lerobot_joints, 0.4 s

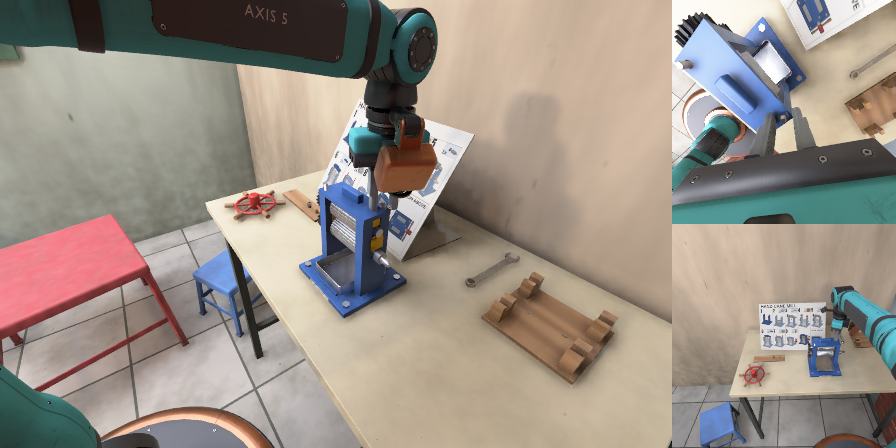R joints 17 -9 109 0 80 119, 544 -150 199, 0 0 -100, 69 -72 0, 24. Camera 134 -351 448, 68 50 -54, 58 -81 -1
{"j1.pos": 17.1, "j2.pos": -8.6, "j3.pos": 108.5, "j4.pos": -0.2, "j5.pos": 79.9, "j6.pos": 119.3, "grip.pos": 21}

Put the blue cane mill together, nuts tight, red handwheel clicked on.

{"j1.pos": 16.8, "j2.pos": -8.7, "j3.pos": 105.6, "j4.pos": -0.2, "j5.pos": 82.9, "j6.pos": 112.1, "grip.pos": 21}
